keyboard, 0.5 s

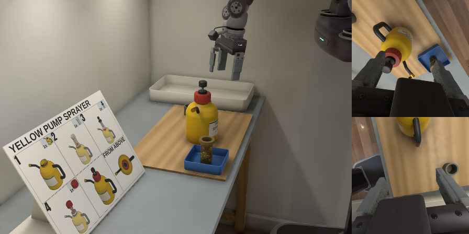R 192 469 1574, -13 93 -35, -94 -1 33, 94. L 182 414 1375, -9 100 3, 37 6 -93, 92. Camera 694, 0 39 92, 100 0 0

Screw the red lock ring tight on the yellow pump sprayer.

esc
